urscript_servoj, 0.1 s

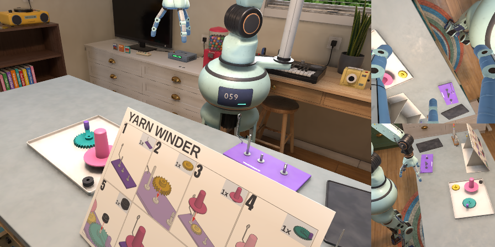R joints 58 -8 130 5 55 -151, 167 -255 324, 0 0 -100, 0 100 0, 142, tips 0 -82 147, 71 41 147, -71 41 147. Torso joints 317. Base. Camera 1210 -110 515, -88 -8 -47, -11 99 4
servoj([1.0142, -0.1327, 2.2658, 0.0804, 0.9686, -2.6291])
rq_move(0)
set_thumb([0.000, -0.082, 0.147])
set_index([0.071, 0.041, 0.147])
set_middle([-0.071, 0.041, 0.147])
set_torso([0.317])
set_base([0.000, 0.000, 0.0000])

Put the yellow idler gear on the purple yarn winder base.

servoj([0.9901, -0.1139, 2.2486, 0.0792, 0.9657, -2.5914])
rq_move(8)
set_thumb([0.000, -0.074, 0.147])
set_index([0.064, 0.037, 0.147])
set_middle([-0.064, 0.037, 0.147])
set_base([0.000, 0.000, -0.0001])
